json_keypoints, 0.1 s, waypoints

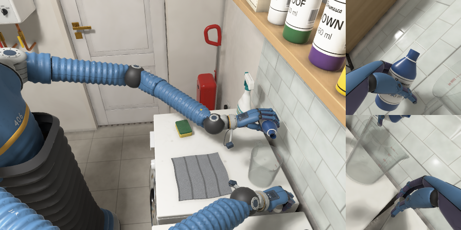R 1016 -269 38, 36 11 -93, 89 25 37, 28, tips 14 18 145, 23 59 142, 6 65 143, -10 57 138. L 1065 -12 179, 85 -4 -52, -52 4 -85, 39, tips 15 -14 146, 23 -69 141, 5 -66 143, -11 -73 138. Camera 628 -722 899, 4 76 -65, 100 -8 -3
{"right": {"points": [973.1, -281.5, 149.5, 994.6, -274.9, 29.2, 1037.7, -262.7, 47.3], "thumb": [14.2, 18.4, 145.5], "index": [23.1, 59.0, 142.3], "middle": [5.6, 64.6, 143.2], "ring": [-10.4, 56.9, 138.0]}, "left": {"points": [963.0, -7.0, 241.4, 1050.2, -11.0, 154.0, 1080.6, -13.5, 204.0], "thumb": [14.7, -14.3, 145.9], "index": [22.8, -69.3, 141.5], "middle": [4.7, -66.3, 142.8], "ring": [-10.8, -73.4, 138.2]}}

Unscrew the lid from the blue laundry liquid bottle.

{"right": {"points": [973.1, -282.0, 150.8, 1001.6, -273.4, 33.4, 1030.6, -264.7, 45.6], "thumb": [15.0, 34.5, 145.5], "index": [20.7, 48.0, 138.2], "middle": [6.1, 51.5, 137.1], "ring": [-11.2, 56.4, 137.8]}, "left": {"points": [962.8, -8.3, 242.3, 1054.2, -9.1, 161.6, 1076.7, -13.1, 198.9], "thumb": [16.7, -47.3, 143.9], "index": [20.8, -52.3, 136.5], "middle": [5.7, -55.3, 137.8], "ring": [-10.1, -66.4, 137.0]}}
